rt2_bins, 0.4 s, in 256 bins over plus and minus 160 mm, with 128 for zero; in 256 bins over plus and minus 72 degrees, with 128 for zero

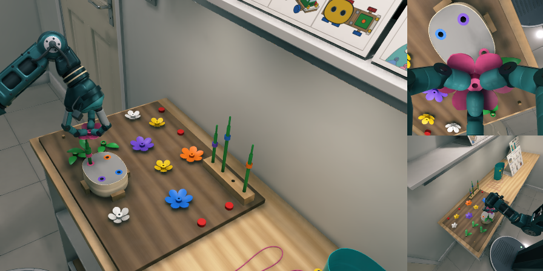R 377 -36 1001, 2 -2 -100, -49 87 -2, 12, tips 0 -14 136, 13 7 136, -12 7 136. Base. Camera 119 -850 1634, 49 62 -61, 82 -58 7

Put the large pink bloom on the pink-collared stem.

0 129 156 141 128 128 129 255 128 128 128 128 128 128 128 128 128 128 128 128
